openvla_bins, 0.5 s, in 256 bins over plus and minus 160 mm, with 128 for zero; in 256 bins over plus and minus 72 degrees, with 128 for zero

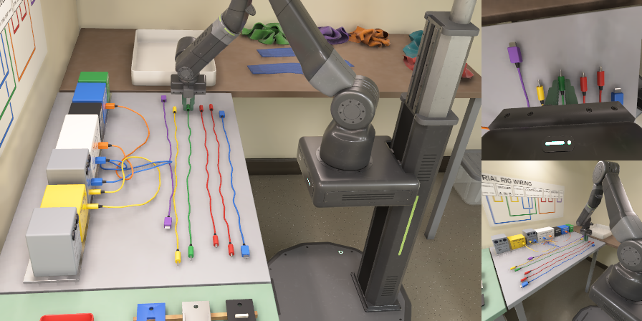R -175 -180 1802, -8 65 75, 99 0 11, 11. Base. Camera 1689, 6 -83 -56

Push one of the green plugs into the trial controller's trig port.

98 100 91 129 114 119 0 128 128 128
